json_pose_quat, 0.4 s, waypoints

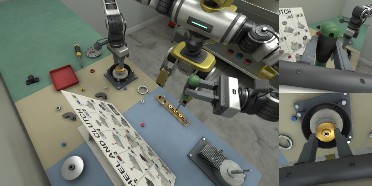R 403 -230 100, 1 0 -100, -18 -98 0, 34. L 454 131 281, 34 -94 -6, -94 -34 0, 31. Base. Camera 742 151 594, -46 -32 -83, -63 77 5
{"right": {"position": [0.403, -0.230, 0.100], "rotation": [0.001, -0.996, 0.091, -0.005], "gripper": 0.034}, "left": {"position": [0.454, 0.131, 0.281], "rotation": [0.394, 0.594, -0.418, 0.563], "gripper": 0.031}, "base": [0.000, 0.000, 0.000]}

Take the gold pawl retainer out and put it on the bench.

{"right": {"position": [0.399, -0.229, 0.083], "rotation": [0.001, -0.996, 0.091, -0.002]}, "left": {"position": [0.455, 0.131, 0.281], "gripper": 0.000}}
